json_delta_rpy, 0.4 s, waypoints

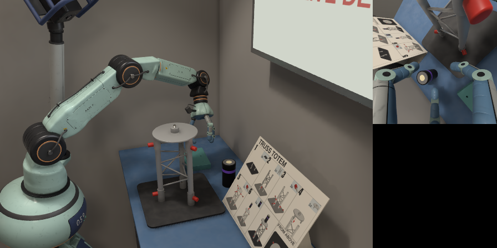R 491 294 205, 15 -53 -84, -47 71 -53, 71, tips 0 -44 146, 38 22 146, -38 22 147. Base. Camera 616 -1031 858, -14 91 -40, 99 13 -4

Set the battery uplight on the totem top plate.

{"arm": {"position": {"x": 86.4, "y": -11.4, "z": -53.3}, "rotation": {"roll": 28.1, "pitch": 8.8, "yaw": 1.0}, "thumb": {"thumb_x": 0.0, "thumb_y": 0.5, "thumb_z": -0.3}, "index": {"index_x": 0.7, "index_y": 0.6, "index_z": -0.2}, "middle": {"middle_x": -0.2, "middle_y": 0.1, "middle_z": -0.1}}, "base": {"forward": -0.2, "left": -0.1, "turn_left": 0.0}}
